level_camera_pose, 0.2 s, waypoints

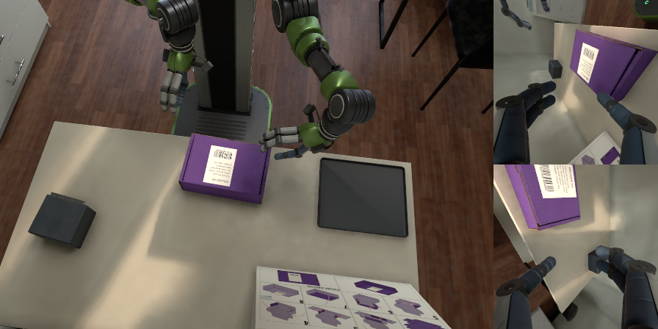R -172 830 526, -19 70 -69, -17 -72 -67, 59, tips 0 -39 146, 12 38 147, -12 38 147. L 84 830 392, -84 53 -8, 54 84 0, 62, tips 0 41 146, 12 -37 147, -12 -38 147. Base. Camera 1034, 2 92 39, 100 -2 0
R457708382481570431483428433059t500500500i500500500m500500500 L521708348416553492554584500062t500500500i500500500m500500500 B500500500

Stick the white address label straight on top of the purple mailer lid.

R451706386481569431483428433060 L531706352414546479546588507060t500498499
